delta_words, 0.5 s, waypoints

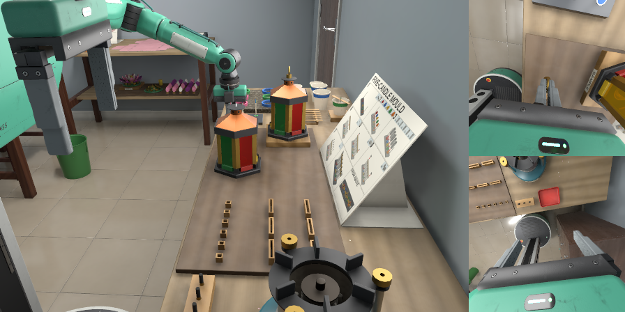R -164 141 377, 0 100 0, -7 0 -100, 110. L -28 493 1258, 1 100 -1, 99 -1 -11, 4. Base. Camera 575, -2 45 89, 100 3 0

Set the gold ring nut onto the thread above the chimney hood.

R right 0 tipaway 0 L right 11 up 134 near 132 ccw 5 close 4 B500500500
